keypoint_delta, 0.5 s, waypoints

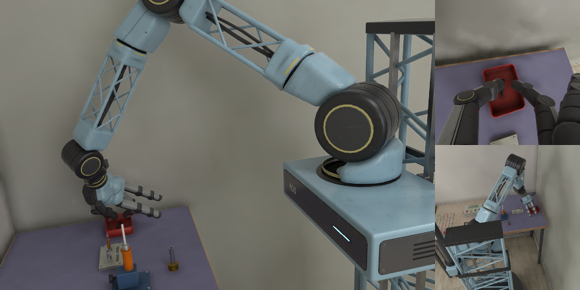R -342 542 1158, 10 83 54, 100 -9 -3, 13, tips 0 -19 176, 30 124 158, 0 17 178, -30 123 158. Camera 591, -2 29 96, 100 7 0

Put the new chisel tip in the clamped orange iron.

R500418486488529436505529433t500495500i500501499m500504500r500501499
